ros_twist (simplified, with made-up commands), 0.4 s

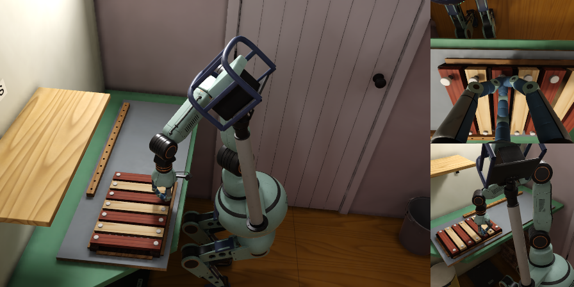R 260 194 73, -1 0 -100, 58 82 -1, 0, tips 0 -4 146, 6 5 146, -5 5 147. Base. Camera 182 1256 1262, -7 -76 -65, -100 3 6

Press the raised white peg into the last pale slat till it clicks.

twist: {linear: {x: -0.011, y: -0.093, z: 0.058}, angular: {x: 0.00, y: 0.00, z: 0.00}}
gripper: {position: 0.008}
thumb: {thumb_x: 0.000, thumb_y: 0.000, thumb_z: 0.000}
index: {index_x: 0.000, index_y: 0.000, index_z: 0.000}
middle: {middle_x: 0.000, middle_y: 0.000, middle_z: 0.000}
cmd_vel: {linear: {x: 0.000, y: 0.000}, angular: {z: 0.000}}
